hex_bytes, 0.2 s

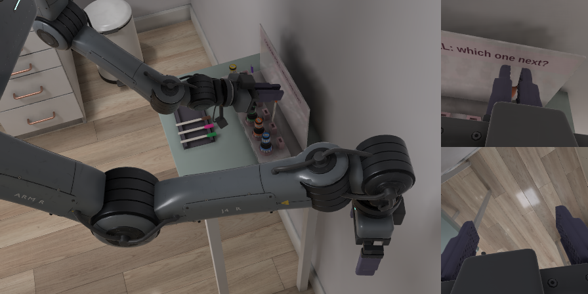R 176 806 415, 0 100 0, -7 0 -100, 94. L 68 989 929, 89 36 29, 30 1 -95, 12. Base. Camera 1162, -6 79 61, 100 7 0

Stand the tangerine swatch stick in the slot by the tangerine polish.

8008008008008008000007658047B2813933809E7A800800800
